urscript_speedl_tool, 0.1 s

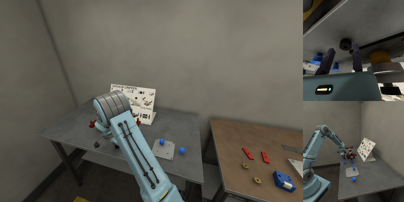R -245 629 538, 11 98 14, -83 1 55, 48. Base. Camera 664, 0 50 87, 100 0 0

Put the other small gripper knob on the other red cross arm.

speedl(in_tool([0.006, -0.014, 0.047, 0.00, 0.00, 0.00]), a=5)
rq_move(85)
set_base([0.000, 0.000, 0.00])
